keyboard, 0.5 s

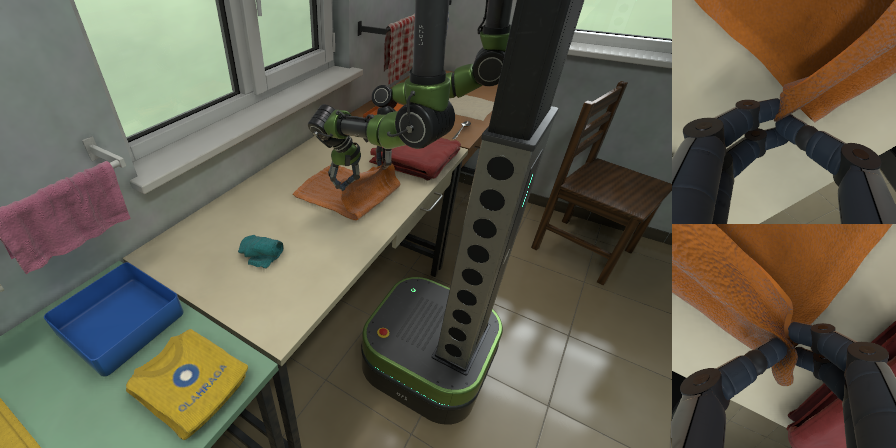R 152 743 1271, -5 100 4, -17 -5 98, 0, tips 0 -6 141, 12 10 145, -12 12 145. L 4 711 1099, -9 99 6, 99 8 11, 0, tips 0 2 141, 12 -8 145, -12 -2 143. Base. Camera 979, -2 62 78, 100 3 0

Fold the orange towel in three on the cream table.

R> a14 f19 w11 k2 e1 l2 x1 L> a20 f29 w15 k2 l3
